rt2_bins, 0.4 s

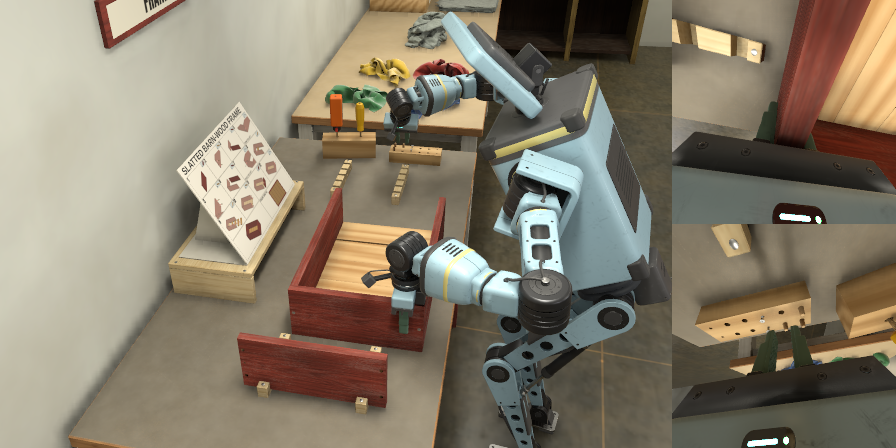R 582 -395 89, 9 -49 -87, 98 18 0, 20. L 284 491 72, 0 0 -100, 17 -99 0, 19. Base. Camera -59 1610 1117, 35 -76 -55, -92 -39 -3

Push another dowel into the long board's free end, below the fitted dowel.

0 132 112 117 128 128 128 209 128 128 128 128 128 128 254 128 128 128
